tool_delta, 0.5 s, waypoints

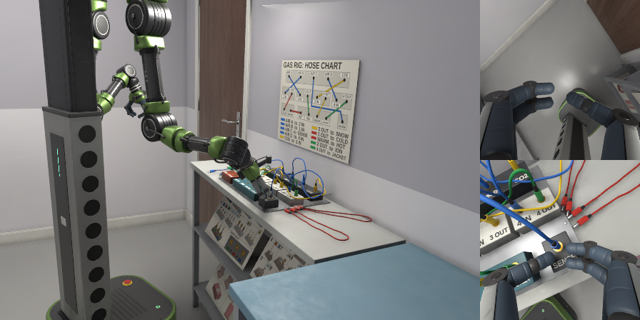R 113 433 1246, 57 81 11, 7 9 -99, 14, tips 0 -16 129, 12 16 130, -12 15 130. L -538 275 1965, -17 94 30, 94 24 -23, 16, tips 0 17 130, 12 -16 131, -12 -16 130. Base. Camera 1334, 1 24 97, 100 -3 0

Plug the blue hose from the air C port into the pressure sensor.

R506500487504506502501t500499501i500500500m500501500 L500500500500500500501t500500500i500501500m500501500 B500500500
